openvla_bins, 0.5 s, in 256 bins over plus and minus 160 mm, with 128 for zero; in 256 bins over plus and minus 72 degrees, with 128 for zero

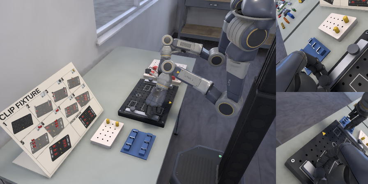R 172 -64 1229, 0 81 59, -12 58 -80, 18, tips 15 30 124, 24 63 125, 6 63 124, -10 40 62, -21 40 55. L 67 103 1002, -1 81 59, 59 -47 65, 18, tips 14 -30 124, 24 -63 125, 6 -62 124, -10 -40 61, -21 -40 56. Base. Camera 709, 1 -81 -59

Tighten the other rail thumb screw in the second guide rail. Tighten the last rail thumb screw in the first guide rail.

128 128 129 128 200 180 8 129 125 130 129 129 128 128 129 128 128 129 126 127 129 125 128 128 128 127 200 180 8 128 128 128 128 128 128 128 128 128 128 128 126 128 128 126 128 128 128
